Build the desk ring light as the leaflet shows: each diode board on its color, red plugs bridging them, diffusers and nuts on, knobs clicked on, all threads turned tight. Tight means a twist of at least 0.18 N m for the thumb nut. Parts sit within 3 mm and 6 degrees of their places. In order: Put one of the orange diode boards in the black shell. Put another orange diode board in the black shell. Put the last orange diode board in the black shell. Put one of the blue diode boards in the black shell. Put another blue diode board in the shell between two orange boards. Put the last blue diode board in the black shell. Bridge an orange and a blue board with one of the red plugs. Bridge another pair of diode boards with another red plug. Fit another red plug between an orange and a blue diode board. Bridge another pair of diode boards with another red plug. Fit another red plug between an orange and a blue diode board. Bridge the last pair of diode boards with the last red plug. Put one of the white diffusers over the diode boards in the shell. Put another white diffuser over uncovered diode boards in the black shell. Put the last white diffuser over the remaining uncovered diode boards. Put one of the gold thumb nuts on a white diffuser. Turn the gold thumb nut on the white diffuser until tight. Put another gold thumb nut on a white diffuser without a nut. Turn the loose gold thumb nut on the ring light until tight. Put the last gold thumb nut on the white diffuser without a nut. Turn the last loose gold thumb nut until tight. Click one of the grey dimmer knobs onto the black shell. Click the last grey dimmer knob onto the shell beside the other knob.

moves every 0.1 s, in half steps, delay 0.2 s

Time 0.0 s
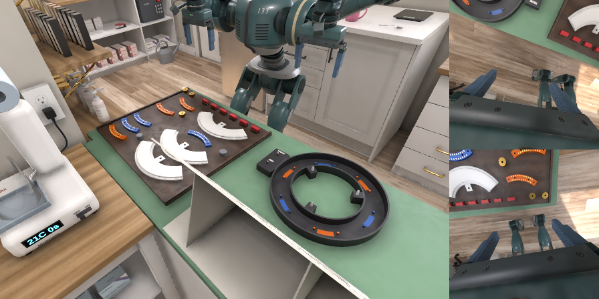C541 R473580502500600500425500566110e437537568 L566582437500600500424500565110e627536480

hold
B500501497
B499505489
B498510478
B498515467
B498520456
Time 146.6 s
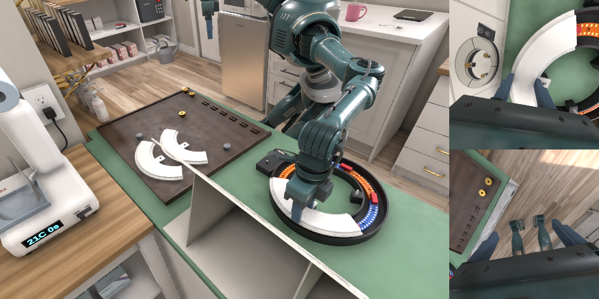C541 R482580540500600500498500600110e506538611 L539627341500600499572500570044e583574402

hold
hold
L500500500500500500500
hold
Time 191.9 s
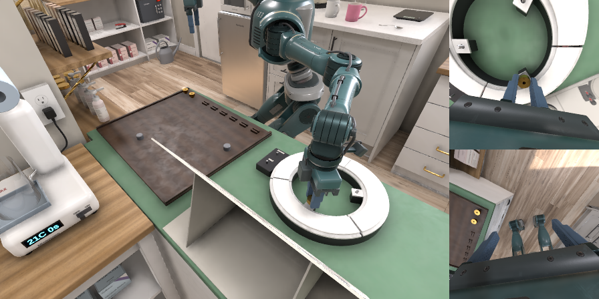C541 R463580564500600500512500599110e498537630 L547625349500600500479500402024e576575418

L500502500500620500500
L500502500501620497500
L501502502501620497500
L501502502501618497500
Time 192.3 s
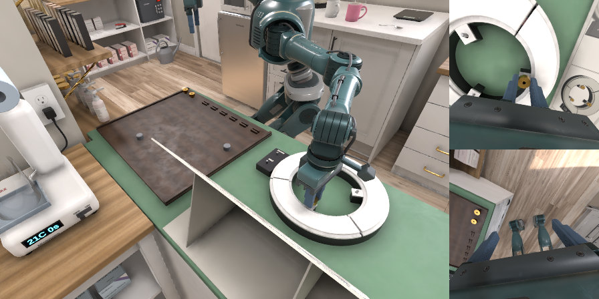C541 R463580564500600500512500599110e498537630 L547625349500600499412499453024e577574418

L501502502501618497500
L501502502501620497500
L501502502501618497500
L503502501501620497500
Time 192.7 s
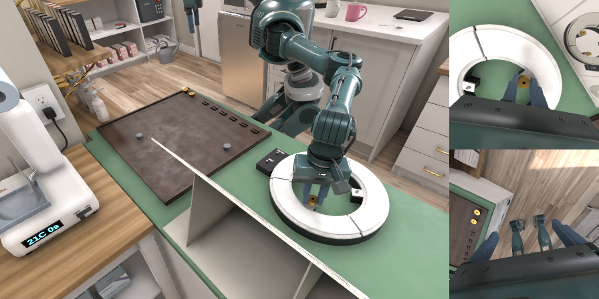C541 R463580564500600500512500599110e498537630 L546625349499600499407499538024e577574418

L503502501501620497500
L503502501501618497500
L503502501499620498500
L503502501498620497500
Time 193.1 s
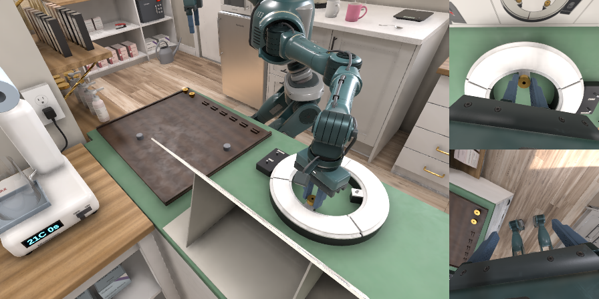C541 R463580564500600500512500599110e498537630 L546626349499600500469499595024e576574418

L503502501498620497500
L503502501499620498500
L502502499499618498500
L502502499499618498500
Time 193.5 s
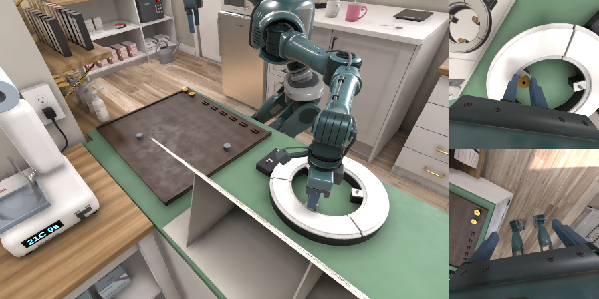C541 R463580564500600500512500599110e498537630 L546626349499600501562500578024e576574418

L502502499499612498500
L502502499499572498500
L502502499499528498500
hold
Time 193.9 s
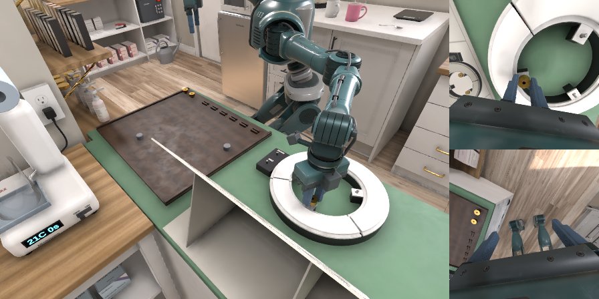C541 R463580564500600500512500599110e498537630 L546626349499600501598500520024e576574418

hold
L502502499499500498512
hold
hold
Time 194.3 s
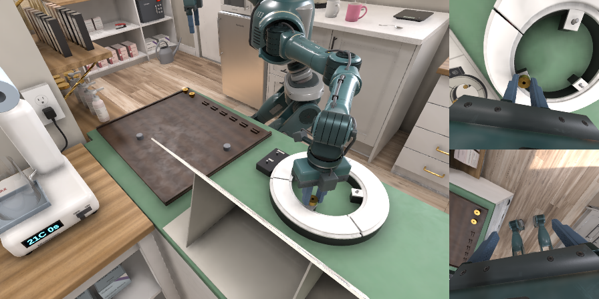C541 R463580564500600500512500599110e498537630 L546626349500600501599500515024e576574418

hold
L500500500500492500500
L500500500501452502500
L500500500501408502500
